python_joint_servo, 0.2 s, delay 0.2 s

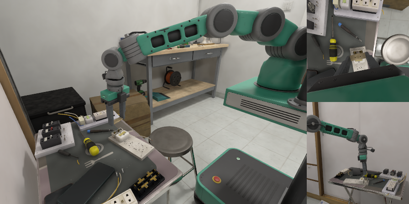R joints -59 67 5 41 9 62 33, 441 568 101, 11 4 -99, 31 -95 0, 54. Torso joints 404. Camera -110 780 435, 73 -55 -41, -61 -79 -2
arm.servo_j([-1.026, 1.171, 0.084, 0.712, 0.157, 1.080, 0.568])
arm.gripper.move(0.054)
torso.move(0.404)

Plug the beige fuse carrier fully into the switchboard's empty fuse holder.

arm.servo_j([-1.022, 1.269, 0.042, 0.618, 0.189, 1.121, 0.604])
arm.gripper.move(0.044)
